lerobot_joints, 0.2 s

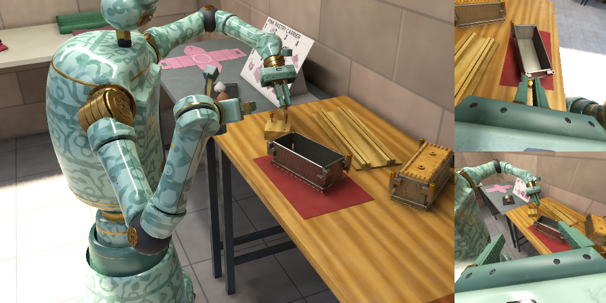R joints 41 46 26 121 -101 122 -73, 376 -279 333, 23 91 -35, 96 -16 22, 110. L joints 114 53 -108 104 -67 46 -52, 543 132 162, 21 -71 -67, -96 -29 0, 11. Torso joints 276. Base. Camera 423 -1275 799, -4 87 -50, 100 3 -4
{"right_j1.pos": 40.7, "right_j2.pos": 46.2, "right_j3.pos": 26.4, "right_j4.pos": 121.0, "right_j5.pos": -100.6, "right_j6.pos": 121.8, "right_j7.pos": -73.3, "right_grip.pos": 100, "left_j1.pos": 113.5, "left_j2.pos": 53.3, "left_j3.pos": -108.4, "left_j4.pos": 104.0, "left_j5.pos": -66.9, "left_j6.pos": 45.6, "left_j7.pos": -51.5, "left_grip.pos": 10, "t1.pos": 276.3, "forward.pos": 0.0, "left.pos": 0.0, "turn_left.pos": 0.0}

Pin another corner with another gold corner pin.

{"right_j1.pos": 40.6, "right_j2.pos": 46.2, "right_j3.pos": 26.4, "right_j4.pos": 121.0, "right_j5.pos": -100.6, "right_j6.pos": 121.8, "right_j7.pos": -73.3, "right_grip.pos": 100, "left_j1.pos": 110.2, "left_j2.pos": 46.0, "left_j3.pos": -104.2, "left_j4.pos": 94.8, "left_j5.pos": -62.6, "left_j6.pos": 51.9, "left_j7.pos": -62.6, "left_grip.pos": 0, "t1.pos": 276.4, "forward.pos": -0.2, "left.pos": 0.0, "turn_left.pos": 0.0}
